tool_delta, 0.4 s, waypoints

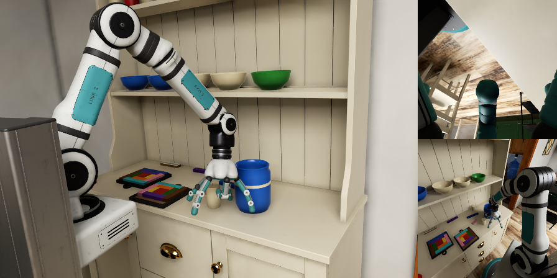R 8 435 938, -8 97 -24, 82 -7 -57, 140, tips 0 -119 127, 111 -37 130, 55 76 145, 13 -17 93, -89 -29 145. Base. Camera 489, -1 23 97, 100 6 0

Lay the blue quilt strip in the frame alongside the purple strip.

R504506499500500500501t500500501i500499500m500500500r500500500l501500500 B500500500
